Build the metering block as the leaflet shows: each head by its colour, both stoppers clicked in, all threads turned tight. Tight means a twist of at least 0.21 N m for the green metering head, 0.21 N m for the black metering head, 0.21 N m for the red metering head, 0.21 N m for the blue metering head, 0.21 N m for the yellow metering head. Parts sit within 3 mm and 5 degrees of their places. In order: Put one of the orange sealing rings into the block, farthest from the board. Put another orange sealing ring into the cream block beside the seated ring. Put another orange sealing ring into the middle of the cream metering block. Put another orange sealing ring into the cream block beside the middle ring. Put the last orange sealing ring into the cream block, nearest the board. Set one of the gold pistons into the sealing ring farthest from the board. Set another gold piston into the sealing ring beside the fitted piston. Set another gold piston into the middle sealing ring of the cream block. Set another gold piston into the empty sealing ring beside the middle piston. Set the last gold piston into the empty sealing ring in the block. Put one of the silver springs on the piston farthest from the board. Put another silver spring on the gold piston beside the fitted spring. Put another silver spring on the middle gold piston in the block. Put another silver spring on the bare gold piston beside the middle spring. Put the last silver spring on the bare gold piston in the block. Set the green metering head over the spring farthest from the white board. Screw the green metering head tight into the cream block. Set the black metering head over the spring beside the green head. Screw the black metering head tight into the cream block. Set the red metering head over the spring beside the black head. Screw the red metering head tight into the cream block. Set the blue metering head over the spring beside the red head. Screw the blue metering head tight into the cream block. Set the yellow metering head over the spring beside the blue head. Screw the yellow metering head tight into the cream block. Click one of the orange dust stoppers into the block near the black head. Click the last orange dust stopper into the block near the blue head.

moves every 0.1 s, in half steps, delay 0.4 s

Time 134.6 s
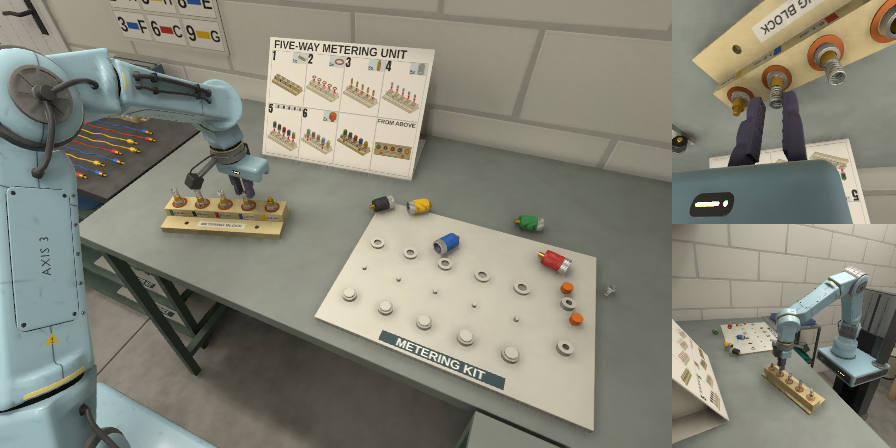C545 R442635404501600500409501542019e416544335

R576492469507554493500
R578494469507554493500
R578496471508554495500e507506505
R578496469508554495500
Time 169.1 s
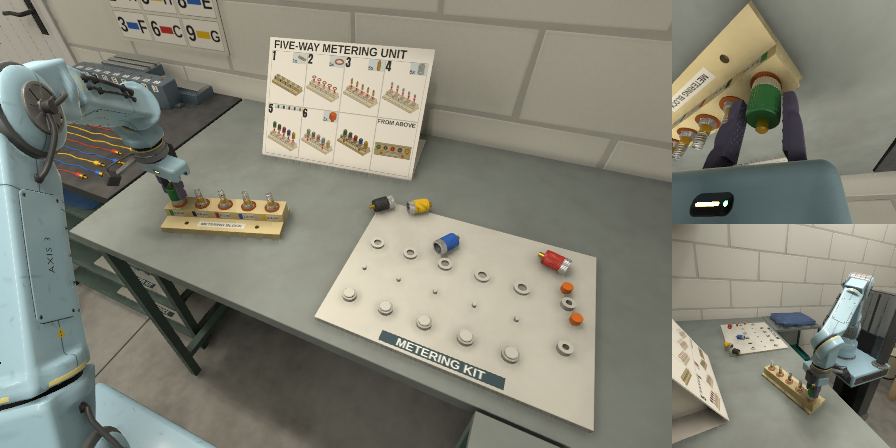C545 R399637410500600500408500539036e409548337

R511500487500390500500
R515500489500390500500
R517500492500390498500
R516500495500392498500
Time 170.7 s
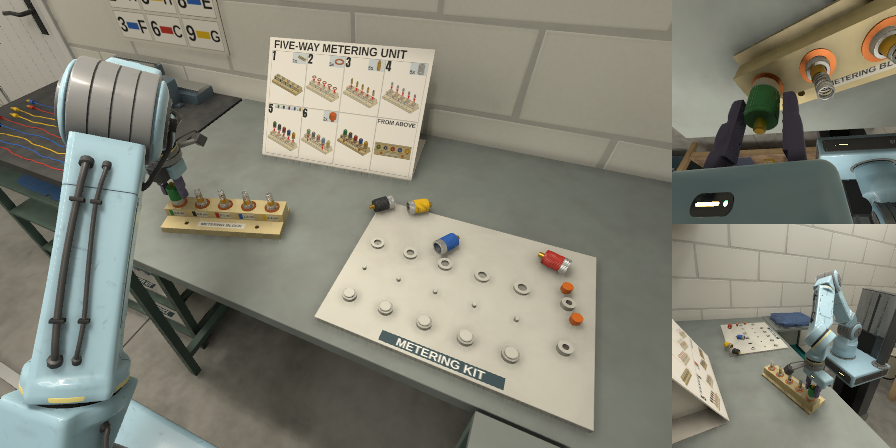C545 R407637406500600500597500475036e440551339

hold
hold
hold
R500500500500500500483
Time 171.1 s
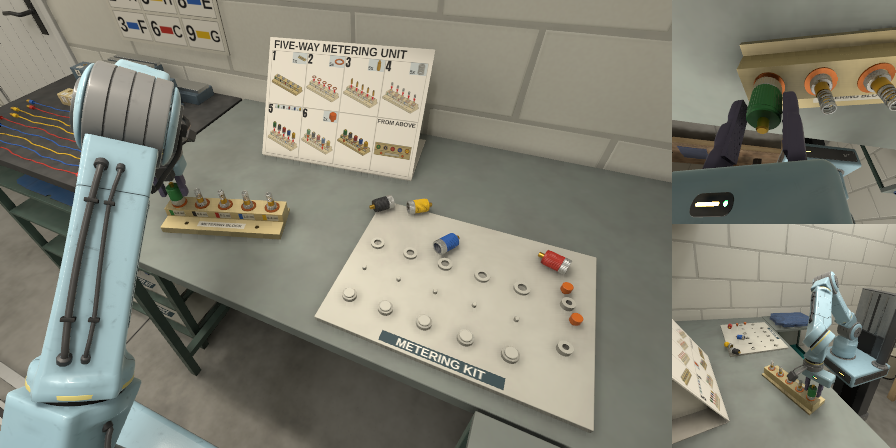C545 R407637408500600500600500502036e441553340

hold
hold
hold
hold
hold
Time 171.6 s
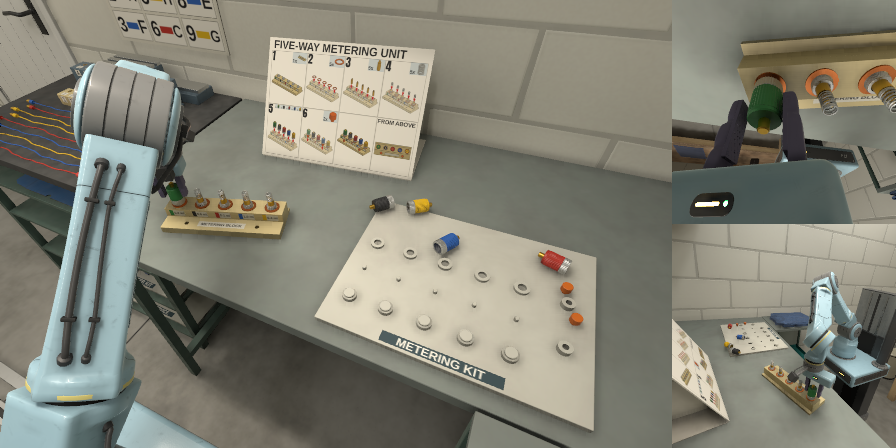C545 R407637408500600500600500503034e441553341

R504500500500506500500
R502500498500528500500
R499500494500554500500
R495500490500578500500
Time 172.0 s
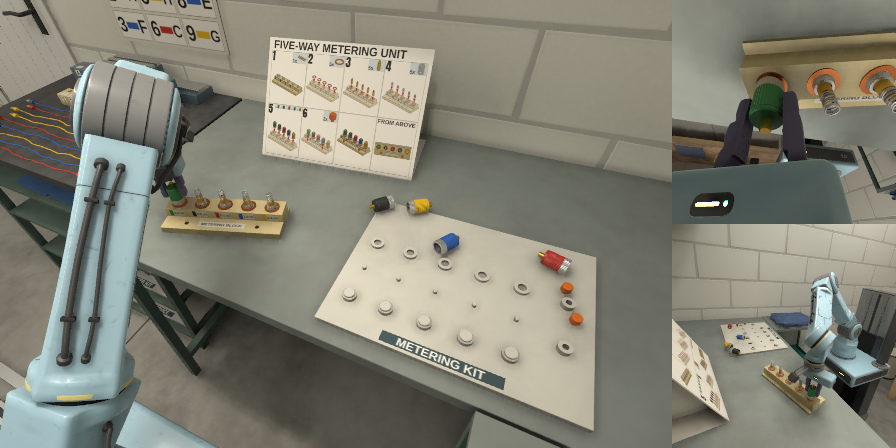C545 R406637408500600500600500503029e441553341

R495500490500594502500
R491500491500600502500
R489500493500604502500
R488500495500606502500
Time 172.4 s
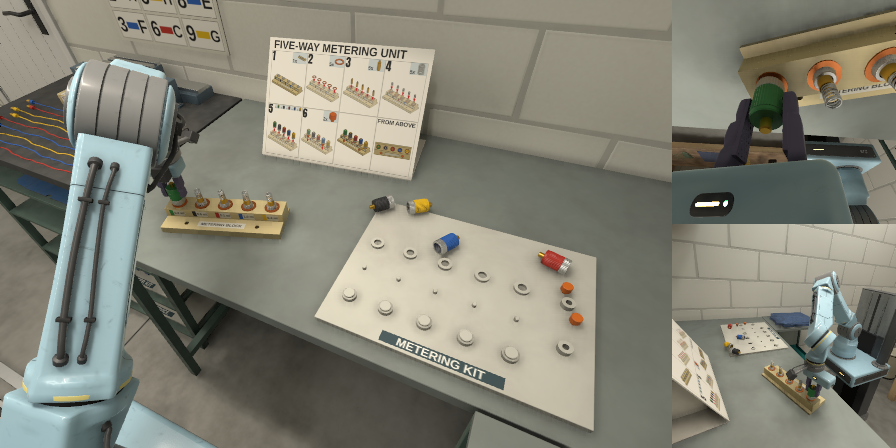C545 R406637407500600500598500482029e440552340

R486500497502606502500
R486500501502606502500
R486500503502610502500
R487500507502610502500
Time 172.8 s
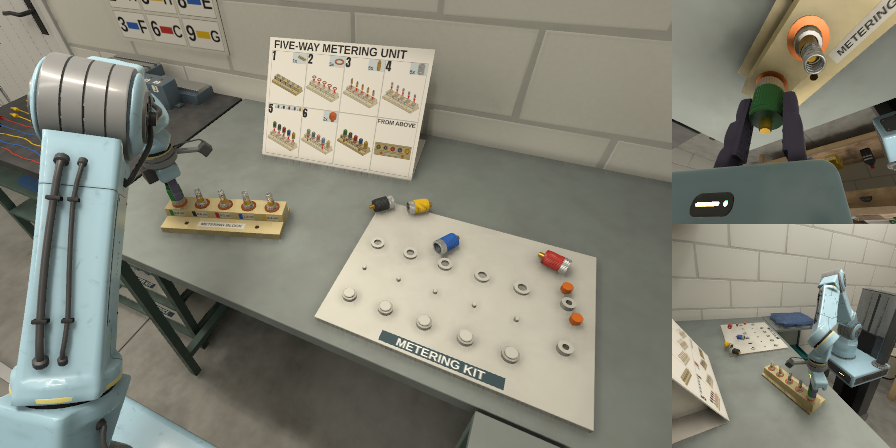C545 R405637405500600500567499426029e434548338

R487500509502610502500
R489500511502610502500
R491500513502610502500
R495500514502610502500
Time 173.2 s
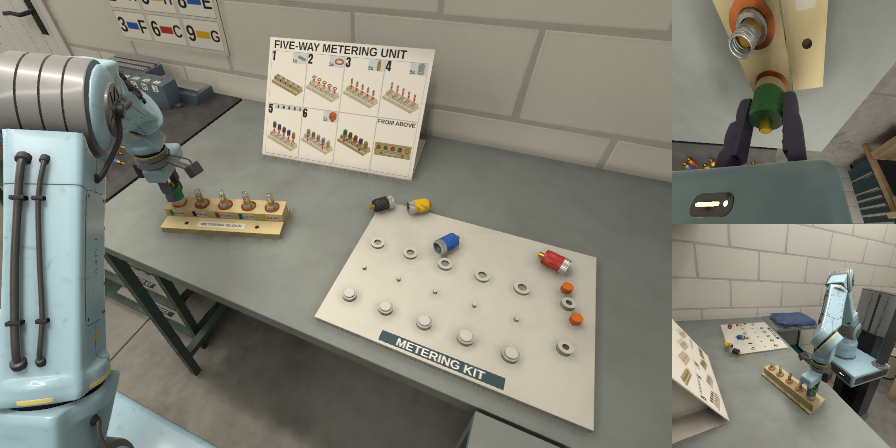C545 R402637404501600499482499402028e426546337

R497500516502612502500
R501500516500612502500
R503500516500612502500
R507500513500610502500
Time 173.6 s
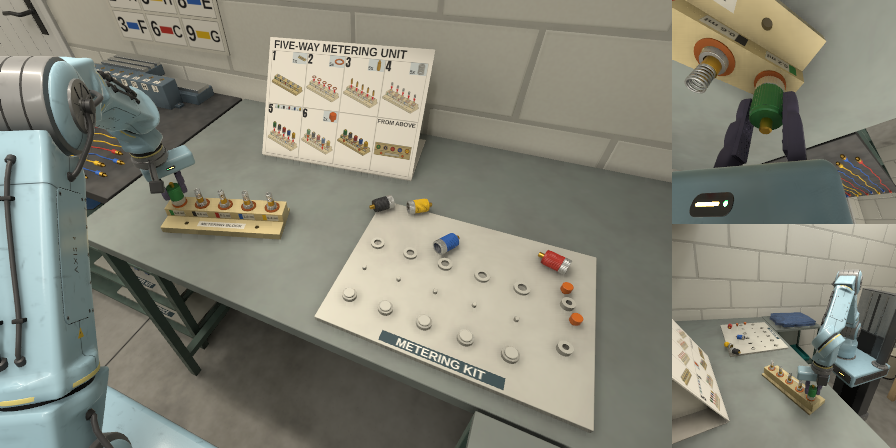C545 R399637406500600499415500448028e418546337

R509500513500610502500
R511500509500610502500
R513500507500612502500e464508499
R514500505500612502500
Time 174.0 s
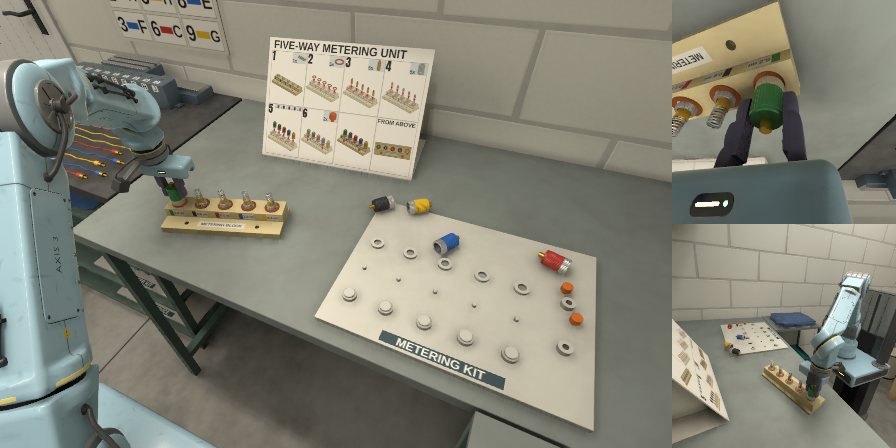C545 R399638409500600500405500530028e410548337

R516500501500610502500
R516500497500610502500
R514500495500610500500
R513500491500612500500
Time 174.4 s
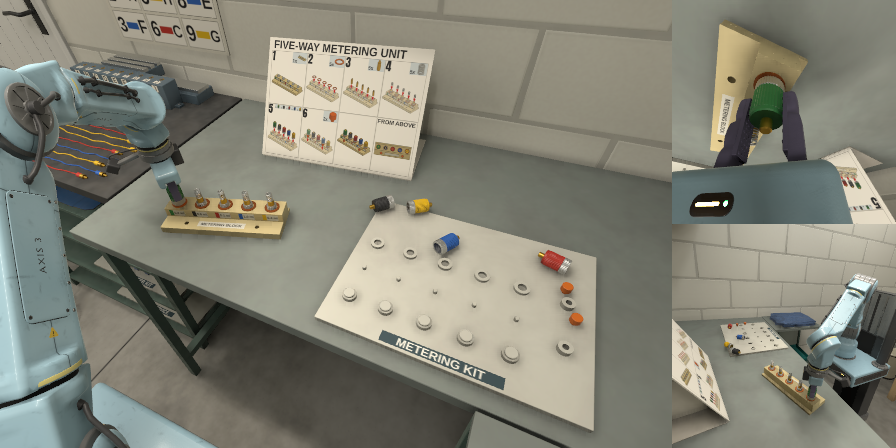C545 R401638411500600500459501591028e403550337

R511500489500612500500
R509500487500612500500
R505500486500610500500
R503500484500610500500
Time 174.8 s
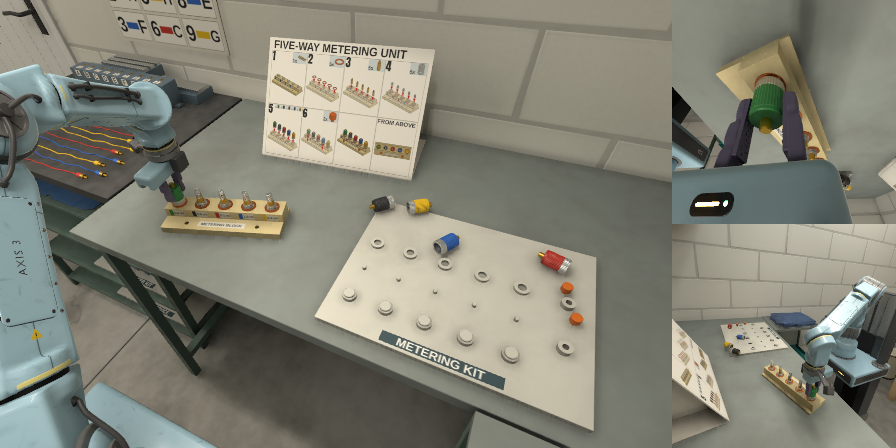C545 R404638411500600500541500591028e396552337

R499500484500610500500
R499500488500578500500
R497500494500530500500
hold
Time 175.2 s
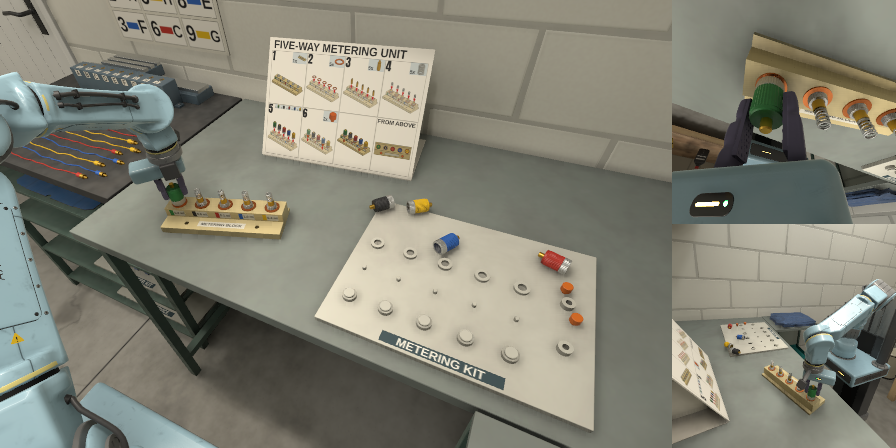C545 R406637409500600500595500530028e388554335

R500500498
R500500498500498500510
R500500498500500500508
R500500500
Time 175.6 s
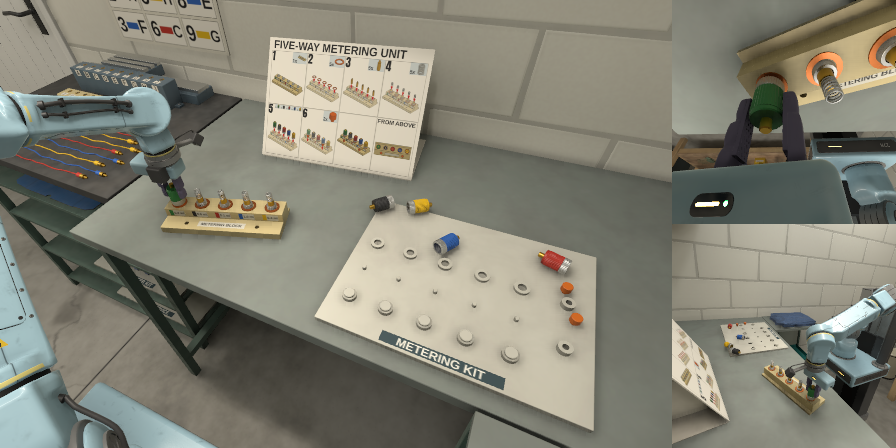C545 R406637407500600500597500474028e381557334

R502500502
R506500499
R508500501500482500500
R505500506500458500500
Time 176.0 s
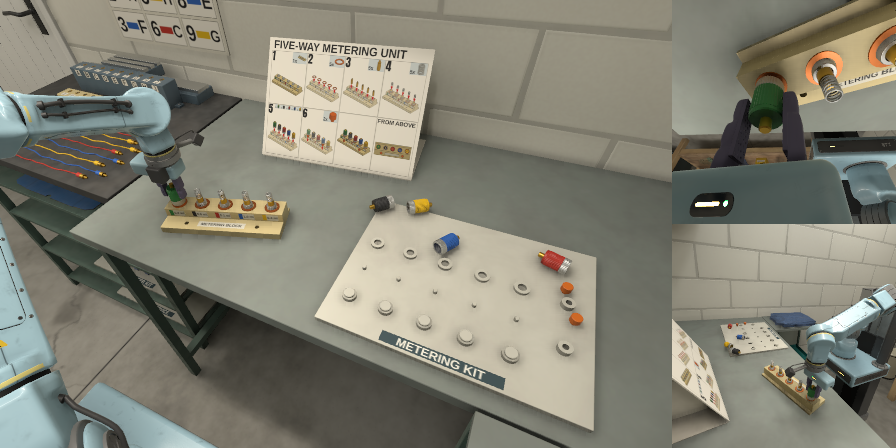C545 R406637407500600500596500473036e381557334

R501500512500430500500
R499500516500404500500
R496498518500394500500
R491498517500392498500
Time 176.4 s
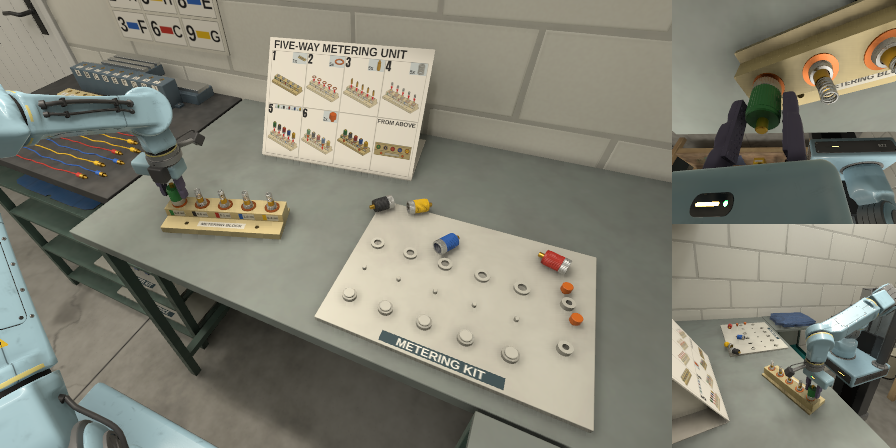C545 R407637407500600500598500478037e382557334

R489500513500390498500
R487500511500390500500
R487500507500390500500
R484500505500390498500
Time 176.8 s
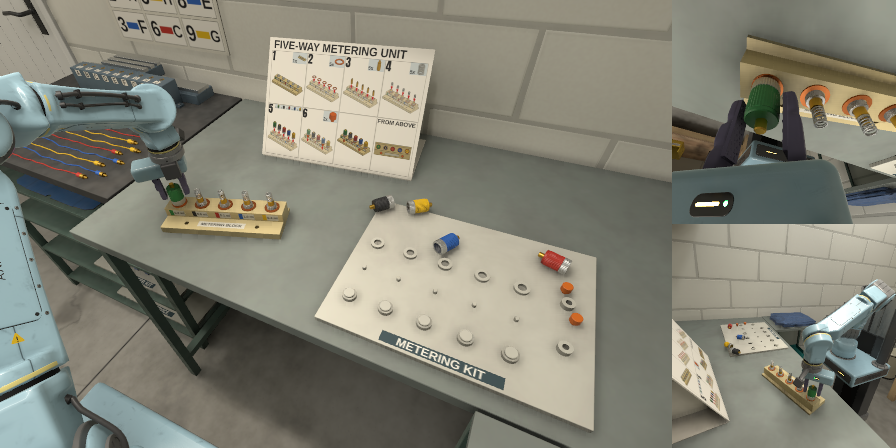C545 R407637410500600500590500543037e390554336

R482500502500390498500
R482500498500390498500
R483500493500390500500
R485500489500390500500
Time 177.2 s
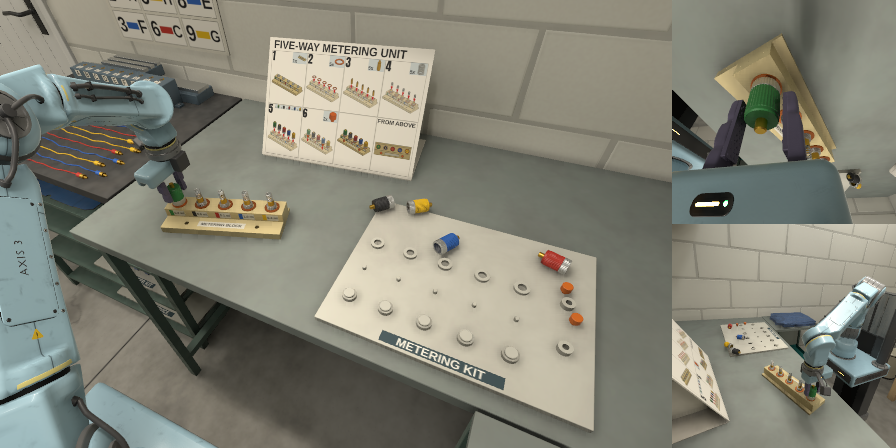C545 R404637412500600500528500596037e398552338

R489500487500392498500
R491500485500392498500
R495502484500390498500
R499500484500390500500
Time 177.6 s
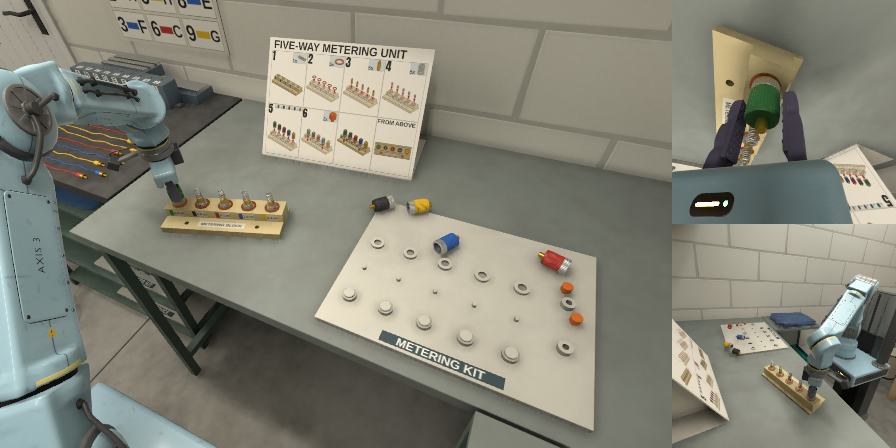C545 R400637412500600500447500585037e404550338

R500498482500392500500
R504500482500390498500
R509502485500390498500
R511500487500390498500
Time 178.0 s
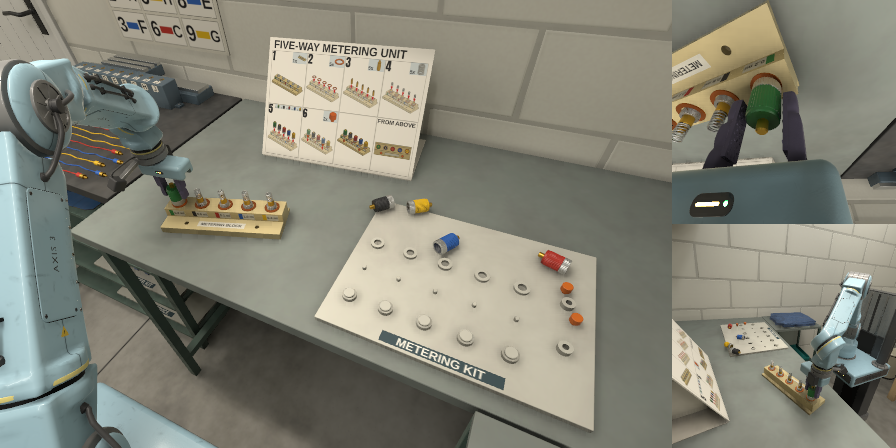C545 R398638409500600500404500528037e411548337

R513500489500390498500
R515500491500390500500
R518500496500392500500
R518500498500394500500
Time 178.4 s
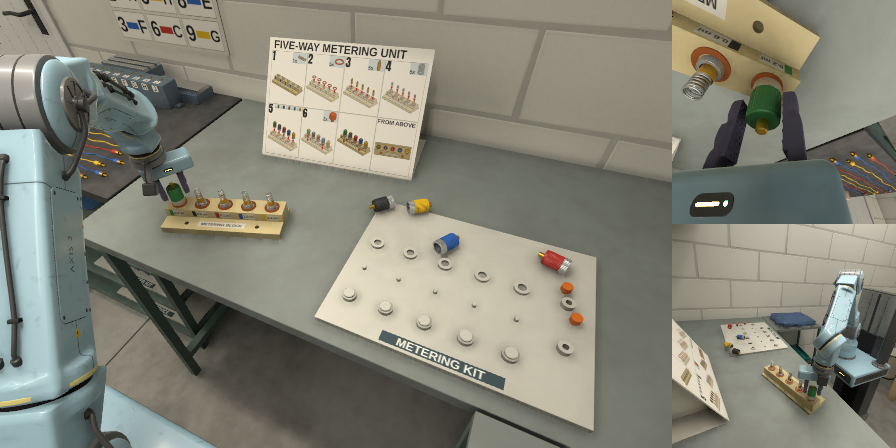C545 R399638405500600500415500447037e419546336

R514500503500396498500
R515502507500396498500
R513500509500396500500
R513500511500396500500
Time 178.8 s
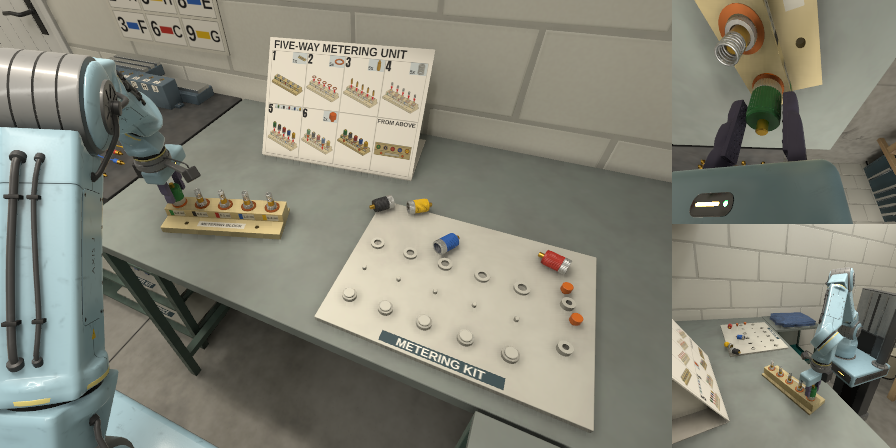C545 R403638403500600500493500400037e428546336

R509500511500408498500e533520511
R503502510500436498500e529520511
R501500506500460500500
R498500504500476500500
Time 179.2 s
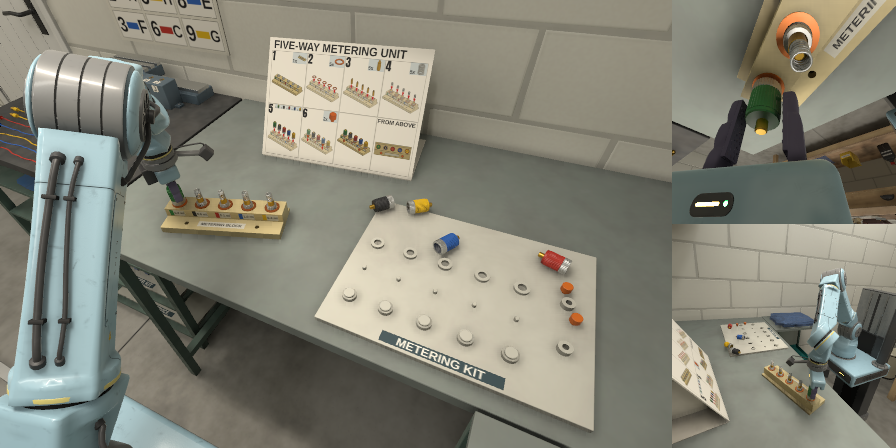C545 R406638404500600500566500425037e436548338

R498500502500486500500
hold
hold
hold
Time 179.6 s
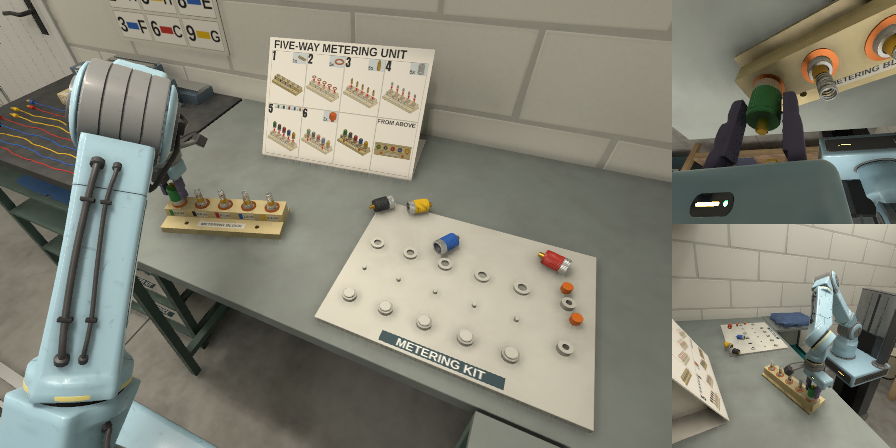C545 R407638406500600500595500468037e441552340

R500500500500500500483
hold
hold
hold
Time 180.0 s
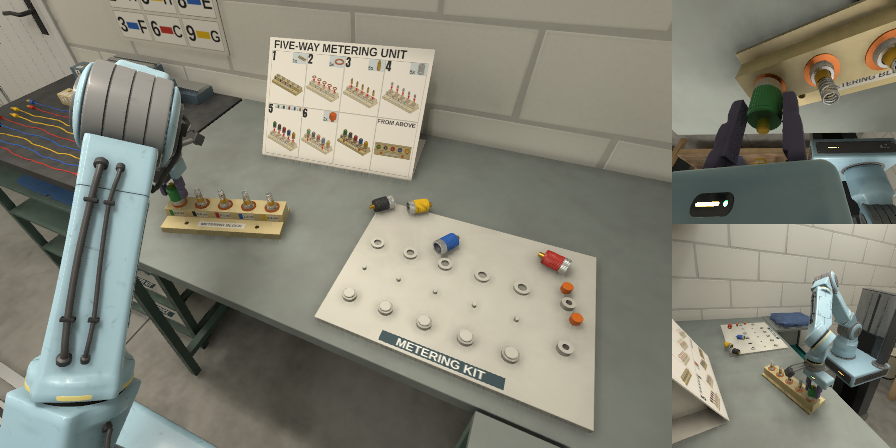C545 R407638407500600500597500474037e442552340

hold
hold
R504500498500504500500
R502500496500524500500
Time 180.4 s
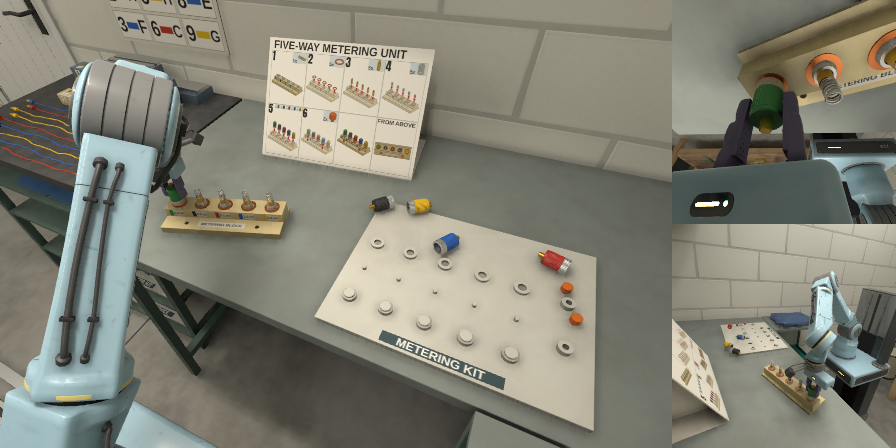C545 R406638407500600500597500475029e441552340

R497500494498548500500
R495500492500574502500
R493500491500592502500
R491500493500600502500
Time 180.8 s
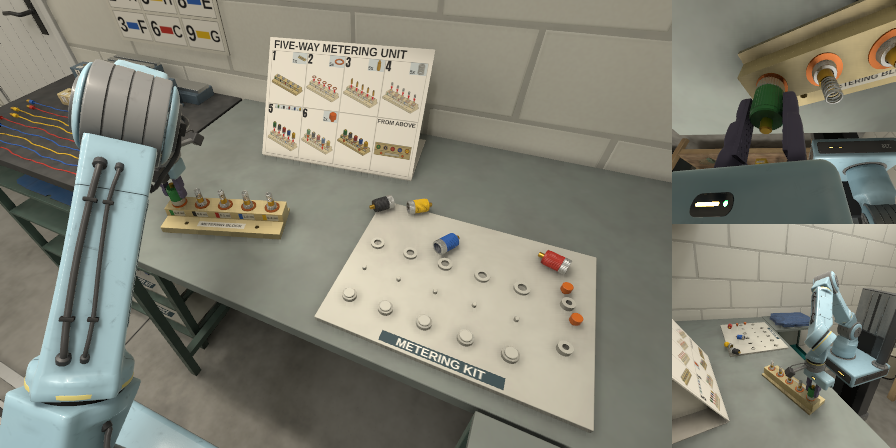C545 R406638407500600500596500472028e441552340

R490500495500602502500
R488500497500602502500
R486500499502606502500
R486500503502606500500
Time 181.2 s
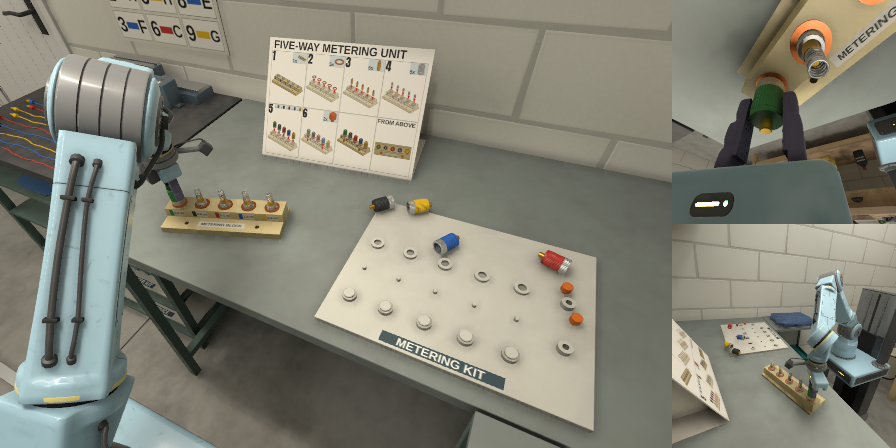C545 R405638405500600500564500423028e437550339

R486500505500606500500
R489500507502606500500
R491500511502608500500
R491500513502612500500
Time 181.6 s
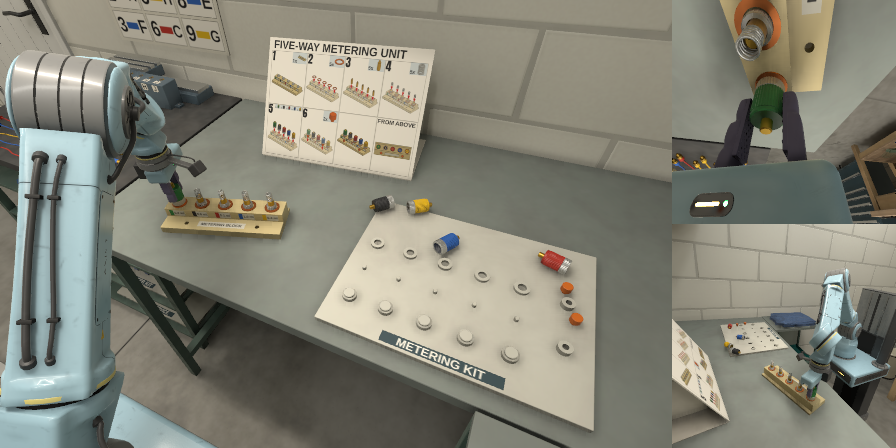C545 R402638404500600499489499401028e430547337

R495500514500612500500
R497500514500610502500
R501500516500612502500
R503500516500612500500
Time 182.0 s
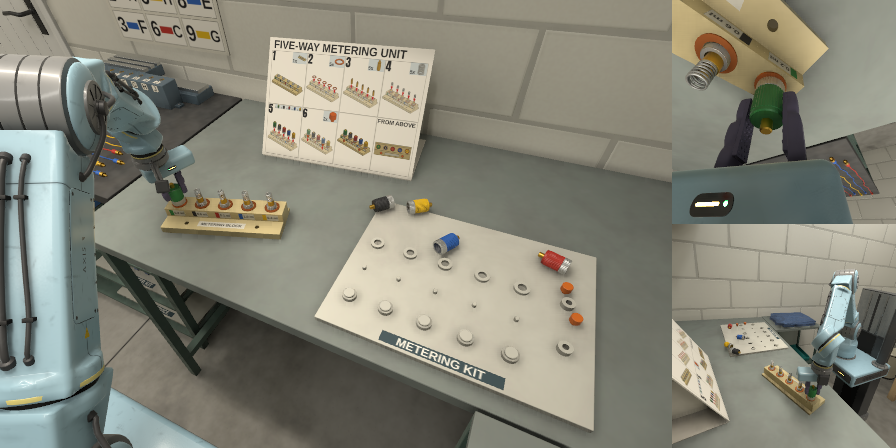C545 R400638406500600500420500441028e422547337

R507500513500610500500
R509500513500612502500
R511500511500612502500
R513500507502612500500
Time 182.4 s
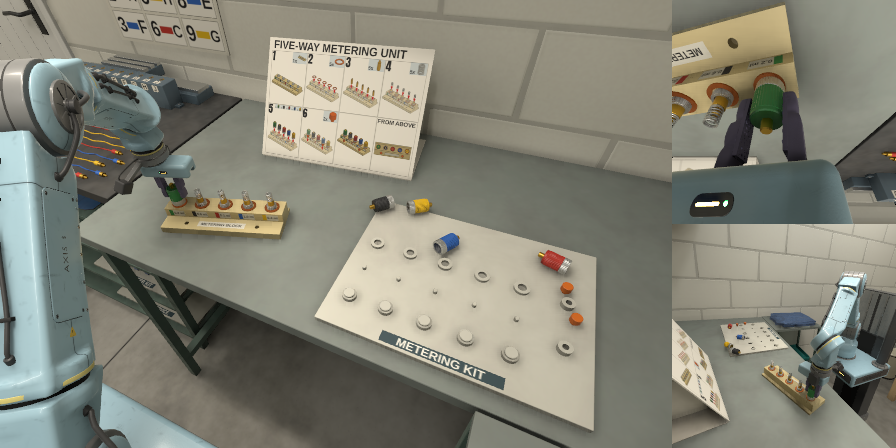C545 R399638408500600500402500522028e414548337

R514500505502612500500
R516500501500610502500
R516500499500612502500
R514500495500612500500
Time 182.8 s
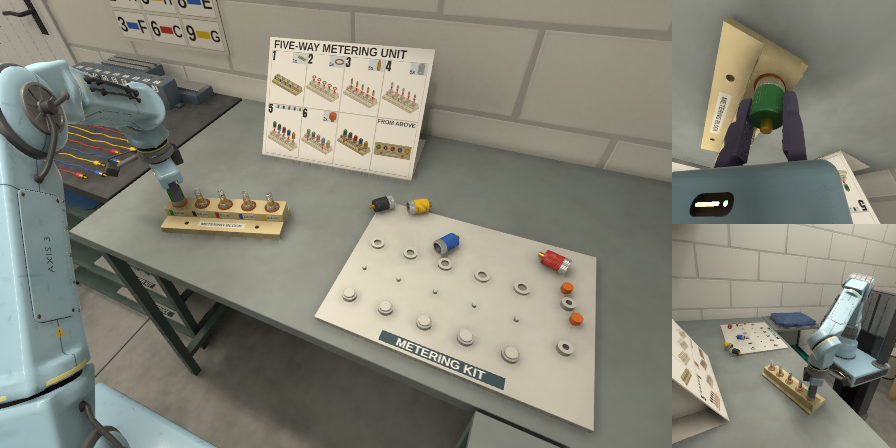C545 R401638411500600499452501588028e407549338

R513500493500612500500
R511500489500612500500
R509500487500610500500
R505500486500610500500
